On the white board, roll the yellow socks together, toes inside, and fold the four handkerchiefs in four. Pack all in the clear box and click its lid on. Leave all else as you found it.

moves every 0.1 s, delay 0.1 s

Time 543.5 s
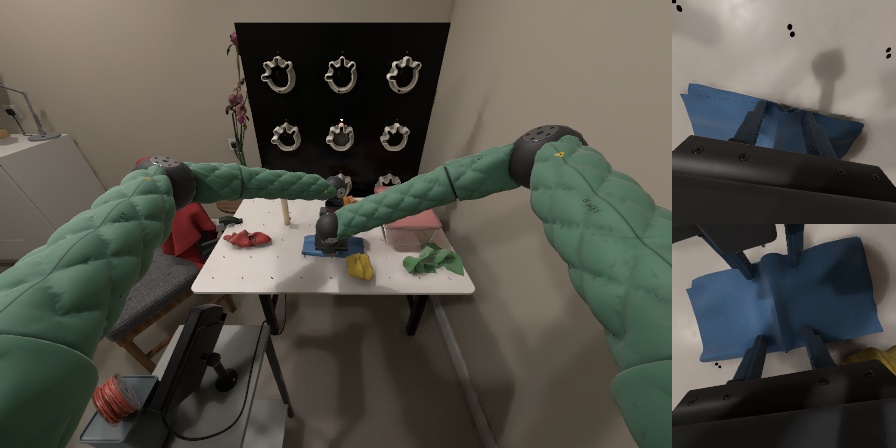C537 R497653419502589546600500496048e599537361 L499654443500600496600500496049e409554366 E502536

hold
hold
R501502499500500500490 L500502499499500500495
R501502499500500500490
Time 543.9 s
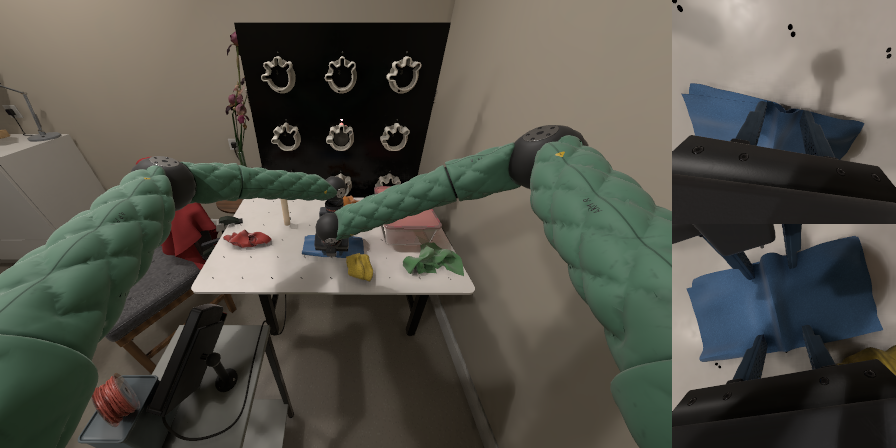C537 R497653419502589546600500496048e599537361 L499654443500600495600500496041e409554366 E502536

R501502500499500500490
hold
R500502499500500500497 L500502498500500500494
hold
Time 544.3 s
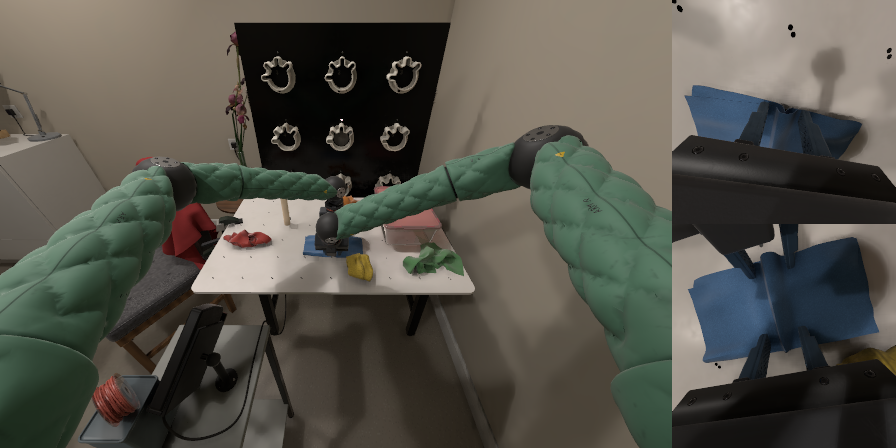C537 R497653420502589545600500496035e599537361 L499654443500600495600500496035e409554366 E502536

hold
R501502499500500500492 L500502498500501500494
hold
L500502498500500500500
